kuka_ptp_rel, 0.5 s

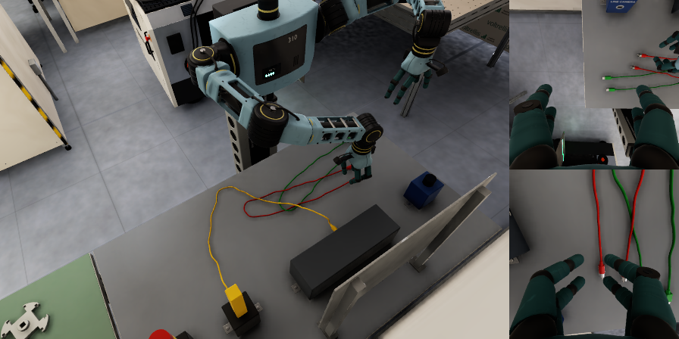R joints 84 -2 -106 72 -91 73 85, 446 73 75, 0 -1 -100, -98 18 0, 27, tips 19 -21 131, 19 22 131, -19 21 131, -19 -22 131. L joints 137 76 -125 122 -76 94 -47, 384 313 280, 0 0 -100, 0 -100 0, 112, tips 19 66 131, 19 -66 131, -19 -66 131, -19 66 131. Torso joints 784. Base. Camera 846 -512 966, -54 28 -79, 53 84 -6

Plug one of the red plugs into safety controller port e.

R: PTP_REL {A1 -0.79, A2 -1.05, A3 -0.34, A4 -1.25, A5 -0.21, A6 -0.24, A7 -0.69}
R: GRIP(26.7)
